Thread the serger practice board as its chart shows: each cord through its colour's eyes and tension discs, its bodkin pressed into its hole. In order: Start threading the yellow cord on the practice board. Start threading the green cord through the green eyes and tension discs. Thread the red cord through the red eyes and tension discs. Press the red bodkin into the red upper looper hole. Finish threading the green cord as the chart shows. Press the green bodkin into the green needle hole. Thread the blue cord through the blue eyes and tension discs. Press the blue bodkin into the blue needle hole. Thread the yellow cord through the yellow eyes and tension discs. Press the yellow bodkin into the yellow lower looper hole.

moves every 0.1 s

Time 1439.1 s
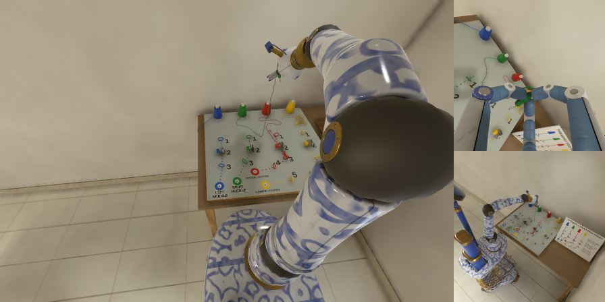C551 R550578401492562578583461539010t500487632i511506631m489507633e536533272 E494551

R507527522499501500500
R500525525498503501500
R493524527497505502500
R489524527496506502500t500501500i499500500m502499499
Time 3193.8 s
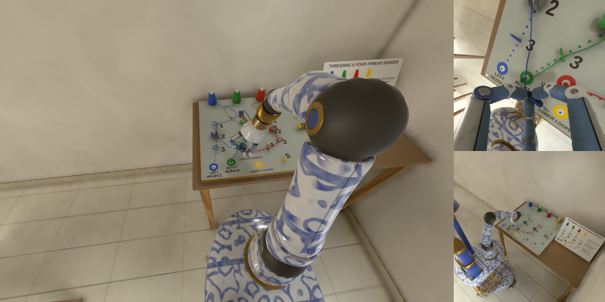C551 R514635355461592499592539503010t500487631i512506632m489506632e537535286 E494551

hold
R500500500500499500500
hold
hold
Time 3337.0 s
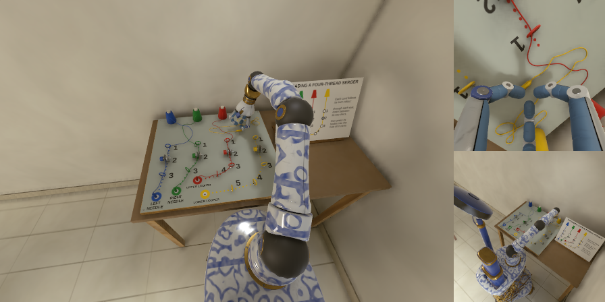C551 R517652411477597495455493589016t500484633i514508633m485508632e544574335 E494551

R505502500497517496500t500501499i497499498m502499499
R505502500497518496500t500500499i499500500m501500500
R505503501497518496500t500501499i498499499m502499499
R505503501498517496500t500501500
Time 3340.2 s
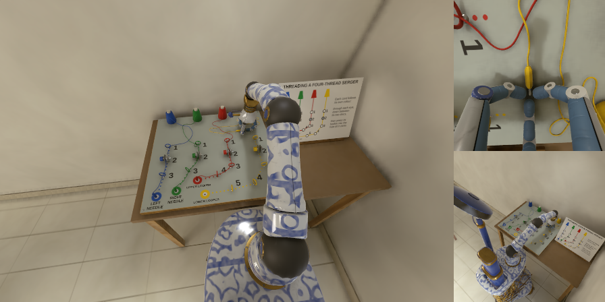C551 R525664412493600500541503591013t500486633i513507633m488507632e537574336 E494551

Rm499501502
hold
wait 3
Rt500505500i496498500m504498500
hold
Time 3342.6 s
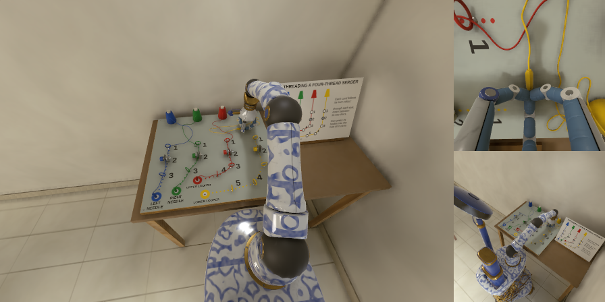C551 R525661412493600500539503592000t500493633i507505633m494504632e537573335 E494551

hold
hold
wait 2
R501496500500496498500
R502493500501491495500
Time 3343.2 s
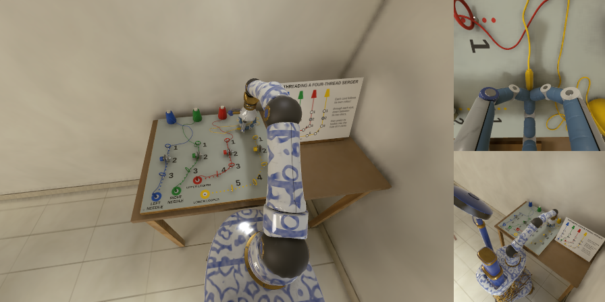C551 R525660412494600499537503593000t500493633i507505633m494504632e536573335 E494551

R502490500502489493500
R503489500502487493500
R503490500502485493500
R504492501502485494500
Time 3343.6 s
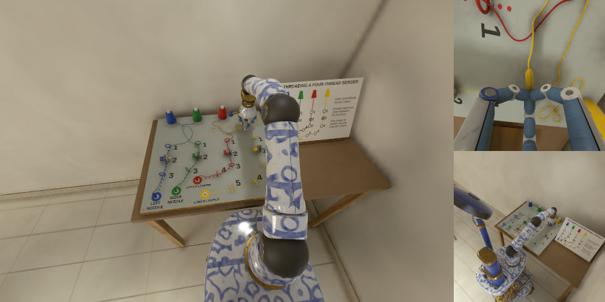C551 R527656412504600502518497598000t500493633i507505633m494504632e534570333 E494551

R503494501502484495500
R503496501502484496500
R503497501503484496500
R503497501503483497500
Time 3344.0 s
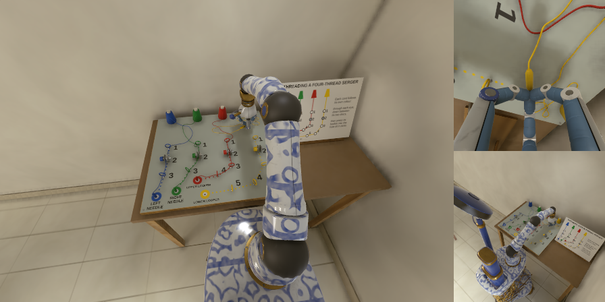C551 R528654412509599507494493600000t500493633i507505633m494504632e534567331 E494551

R502497501502483497500
R503498501502484497500
R502498501503484497500e507494495
R502498501503483497500
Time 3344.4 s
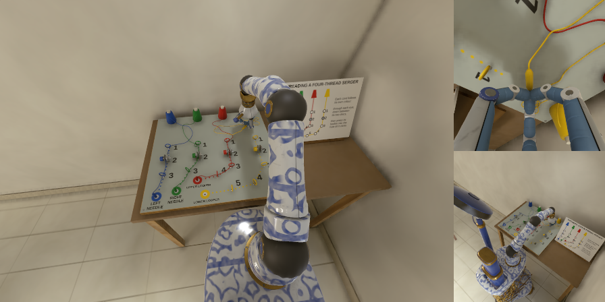C551 R529653413511598513468491594000t500493633i507505633m494504632e536565329 E494551

R503499501503483497500
R502500501503483498500
R502500501503484499500
R502500500503484499500
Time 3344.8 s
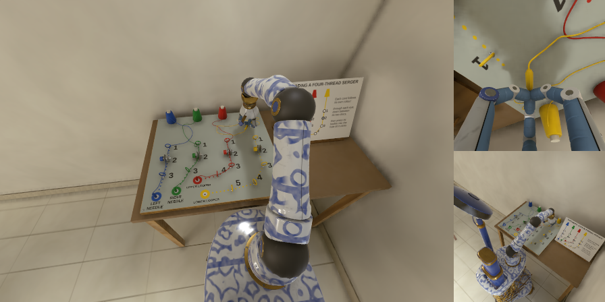C551 R530653414510597520445488583000t500493633i507505633m494504632e539562327 E494551

R502501500503483499500
R503501500503483499500
R503501500503483499500
R503501500503483499500
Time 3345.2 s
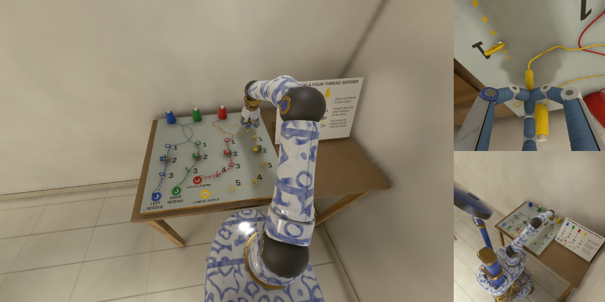C551 R531654414505596526425486565000t500493633i507505633m494504632e543560325 E494551

R505501499503484500500
R507502499503485500500
R508502499502487500500
R509502499502490500500
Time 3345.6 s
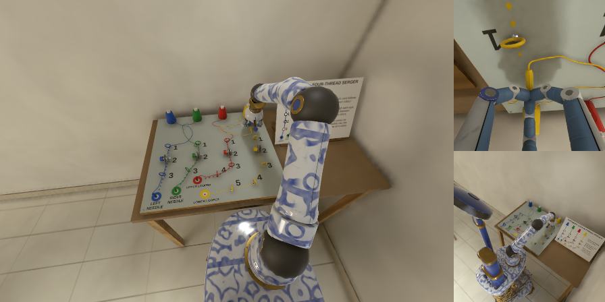C551 R534654414499595531412485546000t500493633i507505633m494504632e549559323 E494551

R508503498501492500500
R507502498501494500500
hold
hold
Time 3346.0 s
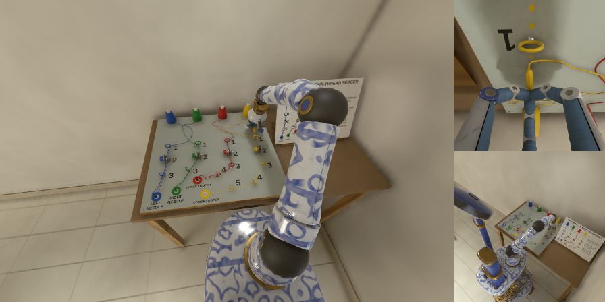C551 R536655413497595532409484537000t500493633i507505633m494504632e552559322 E494551

hold
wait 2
R500500499
R500500497501500500500
R499500496
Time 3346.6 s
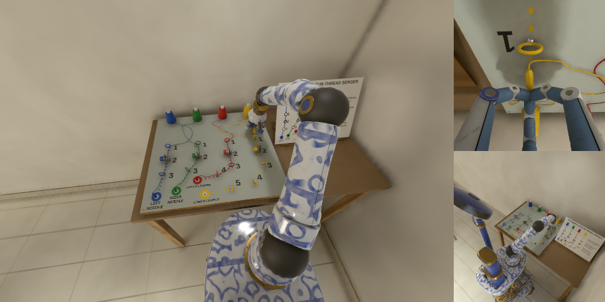C551 R536656412497594533409484537000t500493633i507505633m494504632e552559321 E494551

R499500495501500500500i497496497
R499500495502500501500
R500500495
R500501494500499500500
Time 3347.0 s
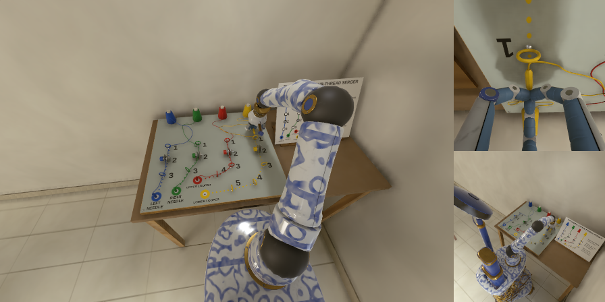C551 R536656410496594535409482537000t500493633i507505633m494504632e552557320 E494551

R500501495
R501501494
R501502494
R501502494499500500500
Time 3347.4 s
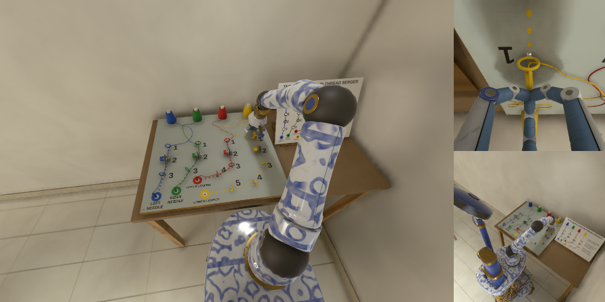C551 R536657408496594534408483536000t500493633i507505633m494504632e553556318 E494551

R501501495
R501501495
R501501494499500500500
R501502494
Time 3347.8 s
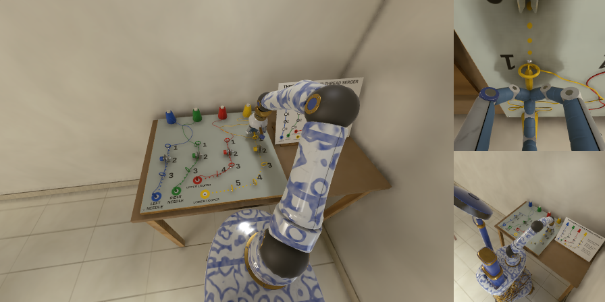C551 R537657405496594533408483537000t500493633i507505633m494504632e553555317 E494551

R500502494499500500500
R501501495
R501501495498500499500
R500502495
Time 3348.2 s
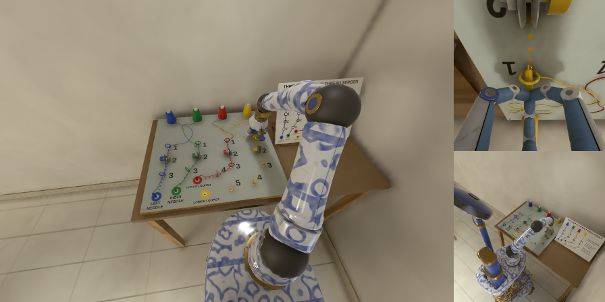C551 R537658403497595531408485537000t500493633i507505633m494504632e553554316 E494551

R500502495498500500500
R501502496
R501502497499500500500
R500502497
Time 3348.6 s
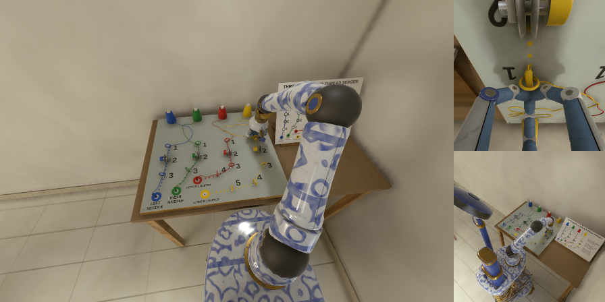C551 R537659401496595530408485537000t500493633i507505633m494504632e553554316 E494551

R500502497499500500500
R500502498
hold
R500501499
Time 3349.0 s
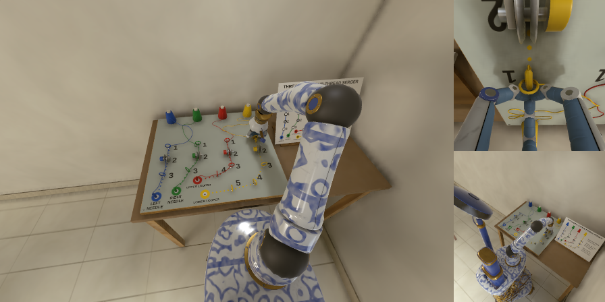C551 R537660400496596529408485537000t500493633i507505633m494504632e553554316 E494551

R500502499
hold
hold
hold
hold
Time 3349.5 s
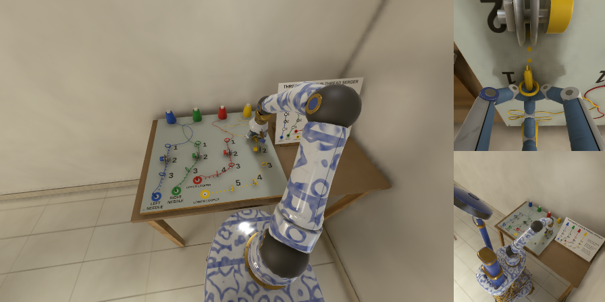C551 R537660400496596529408485537000t500493633i507504633m494504632e553554316 E494551

hold
hold
R501500499
hold
R500500499501500500500
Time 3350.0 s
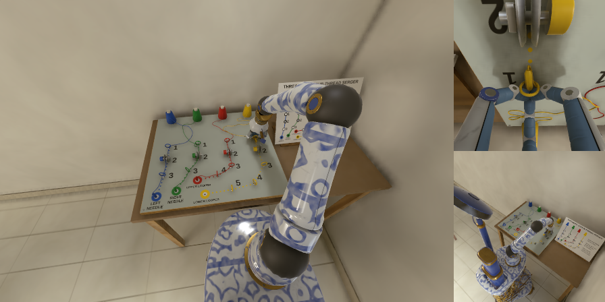C551 R537660400496596529408485537000t500493633i507505633m494504632e553554316 E494551

R500500499
hold
R500500499
hold
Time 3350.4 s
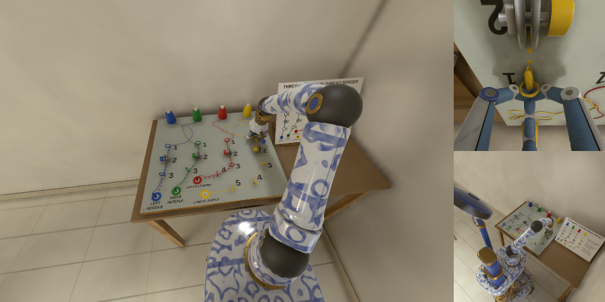C551 R537660400496595530408485537000t500493633i507505633m494504632e553554316 E494551

Rt500503498i497496498
hold
Ri497496497
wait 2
R500499499504499500500
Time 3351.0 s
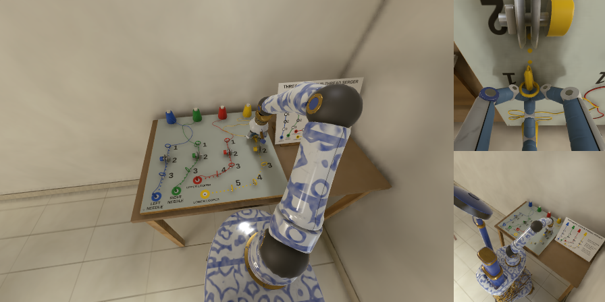C551 R537660400496595530408485537000t500493633i507504633m494504632e553554316 E494551

R500498499506497501500
R500498499507496501500
R500498500507497501500
R500498500507496501500
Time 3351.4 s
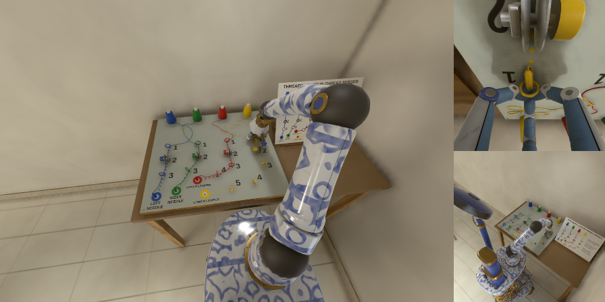C551 R537660400494592538407481531000t500493633i507504633m494504632e554552313 E494551

R500498499507496501500
hold
hold
R500500500
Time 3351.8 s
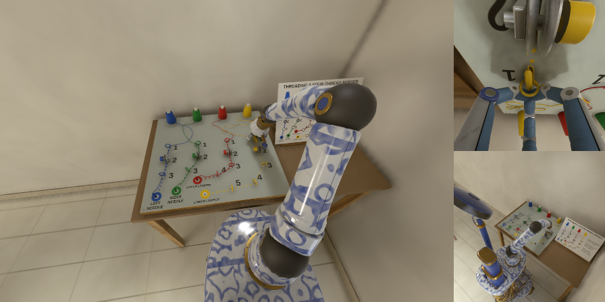C551 R537659400492590544406478527000t500493633i507504633m494504632e555551311 E494551

hold
hold
R500499501501502501500
R501498502501504501500
R501498502500506500500
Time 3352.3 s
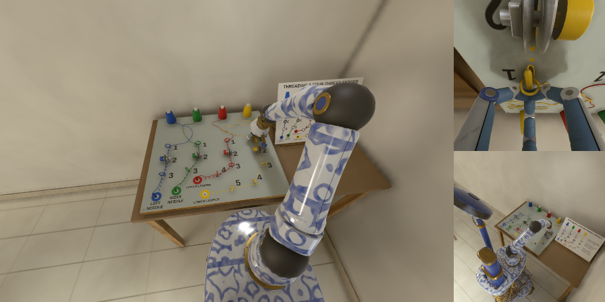C551 R537659401493589545408477530000t500493633i507504633m494504632e554551311 E494551

R500498502500506500500
R500498501500504500500
R500497500500503500500
R500496500
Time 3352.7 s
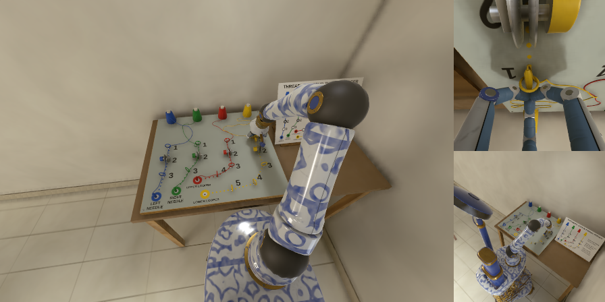C551 R537658401495589545410477536000t500493633i507504633m494504632e551550311 E494551

R500497500499501499500
R500498501497500499500
R499499501495500499500
R500499500494500500500
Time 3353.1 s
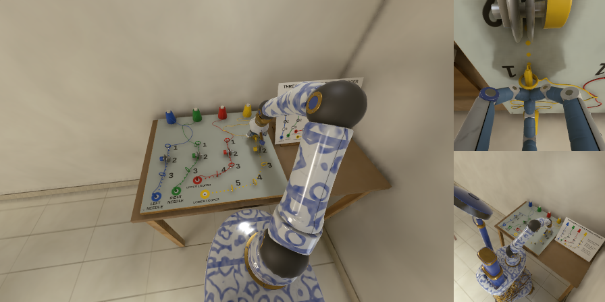C551 R537657401497591540409480538000t500493633i507504633m494504632e550550312 E494551

R500499500494500500500
R500500501494500499500
R500500501494500499500
R500499501493500500500
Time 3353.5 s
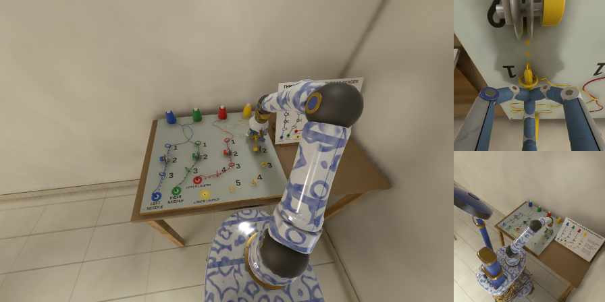C551 R537657401497595532409484539000t500493633i508504633m494504632e551552314 E494551

R501500500493500500500
R500500500494500499500
R499500500494500499500
R500500500494500499500
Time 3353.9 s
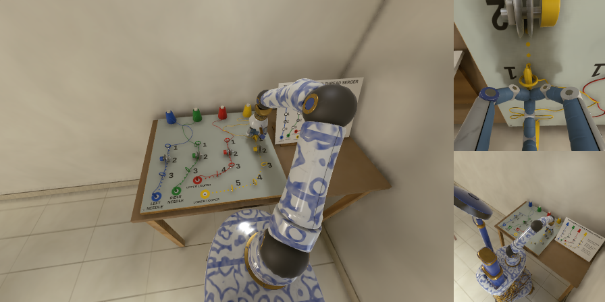C551 R537657401498597522409489541000t500493633i508504633m494504632e552555317 E494551

R500500501494500500500
R500499501494500500500
R500500501494500499500
R499500500494500499500
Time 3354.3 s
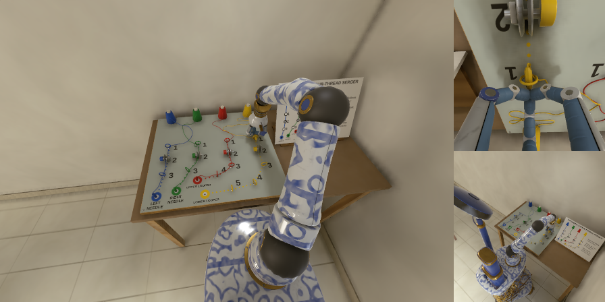C551 R537657401499599513409493541000t500493633i508504633m494504632e552558321 E494551

R500500500494500499500
R500499500496500500500
hold
hold
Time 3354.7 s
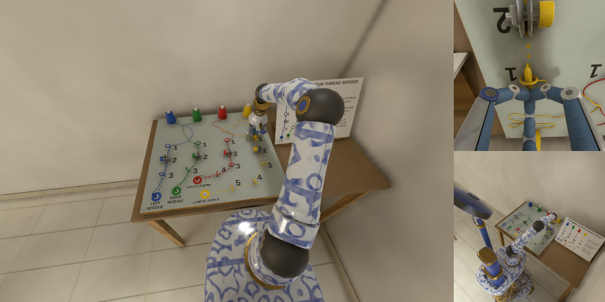C551 R537657401499600509409495542000t500493633i508504633m494504632e551560323 E494551

hold
hold
R500501500
R500502499500501500500
R500502499
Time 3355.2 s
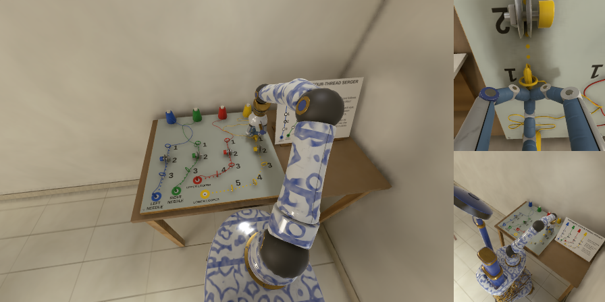C551 R537658401499600509410495542000t500493633i508504633m494504632e551560323 E494551

R501502499500501500500
R501502499500502500500
R500502499
R500501499
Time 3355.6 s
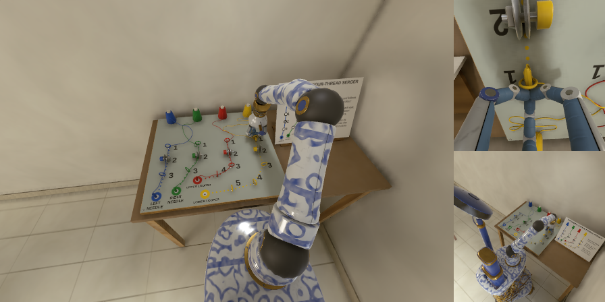C551 R537659400499600509410495544000t500493633i508504633m494504632e551560323 E494551

hold
hold
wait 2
R500500499506499500500
R500500498511498501500
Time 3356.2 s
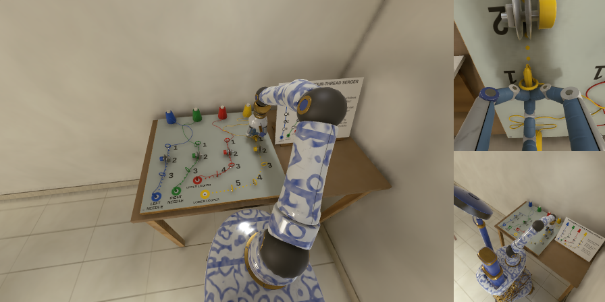C551 R537659400499599515410493543000t500493633i508504633m494504632e551559322 E494551

R500500497513497501500
R501500498513497501500
R501500498514497502500
R500500498513498502500
